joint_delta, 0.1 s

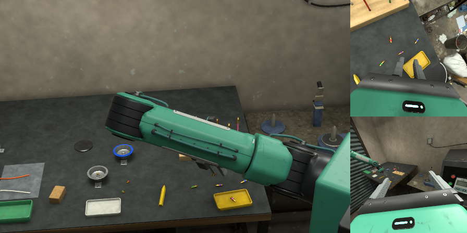R joints 29 22 -1 134 -92 73 -17, 468 -105 393, 29 96 -7, 96 -28 4, 110. L joints 51 121 -90 123 -73 28 -14, 296 576 94, 40 -17 -90, -5 -99 16, 26. Torso joints 656. Camera -932 -113 1280, 68 47 -57, 54 -84 -4

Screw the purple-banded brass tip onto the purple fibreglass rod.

R502500500499500500501500 L631495416440645579200500 T498
